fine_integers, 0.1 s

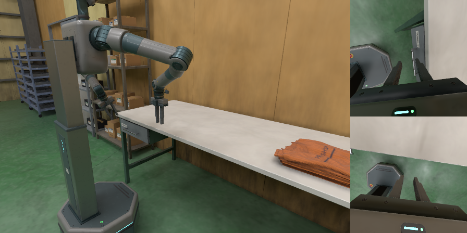R 354 -323 903, 0 0 -100, 0 -100 0, 34. L 305 226 837, 39 -8 -92, 92 2 39, 48. Base. Camera -511 -1357 1356, 67 68 -30, 71 -70 -1
35436,-32271,90291,31398,68,-37,3442,30505,22642,83719,19681,19664,3163,4778,0,0,0

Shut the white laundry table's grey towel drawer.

35423,-32285,90302,31405,67,-32,3442,30172,26751,87413,20422,20426,1534,4778,-9,-1,2
